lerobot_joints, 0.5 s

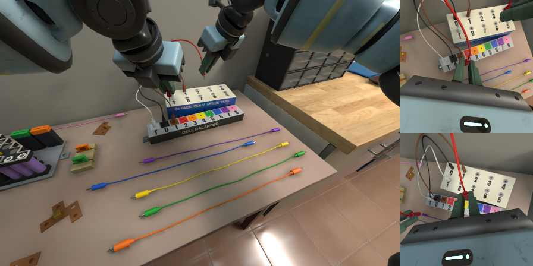R joints 143 23 -87 72 97 -72 14, 684 -72 1008, 41 35 -84, 61 -79 -3, 11. L joints 150 24 -89 101 83 -81 63, 575 37 1003, 54 -15 -83, -28 -96 -2, 11. Torso joints 266. Base. Camera 237 -8 1170, 71 -8 -70, -10 -99 0
{"right_j1.pos": 143.4, "right_j2.pos": 23.4, "right_j3.pos": -87.0, "right_j4.pos": 72.4, "right_j5.pos": 96.7, "right_j6.pos": -71.9, "right_j7.pos": 13.7, "right_grip.pos": 10, "left_j1.pos": 149.6, "left_j2.pos": 24.0, "left_j3.pos": -88.8, "left_j4.pos": 101.2, "left_j5.pos": 83.2, "left_j6.pos": -81.0, "left_j7.pos": 62.9, "left_grip.pos": 10, "t1.pos": 265.9, "forward.pos": 0.0, "left.pos": 0.0, "turn_left.pos": 0.0}

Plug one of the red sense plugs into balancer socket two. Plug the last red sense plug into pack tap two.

{"right_j1.pos": 134.5, "right_j2.pos": 17.5, "right_j3.pos": -84.0, "right_j4.pos": 55.7, "right_j5.pos": 95.7, "right_j6.pos": -57.4, "right_j7.pos": -5.0, "right_grip.pos": 0, "left_j1.pos": 143.5, "left_j2.pos": 20.9, "left_j3.pos": -96.3, "left_j4.pos": 102.6, "left_j5.pos": 62.7, "left_j6.pos": -71.7, "left_j7.pos": 76.1, "left_grip.pos": 0, "t1.pos": 265.0, "forward.pos": 0.0, "left.pos": 0.1, "turn_left.pos": 0.0}
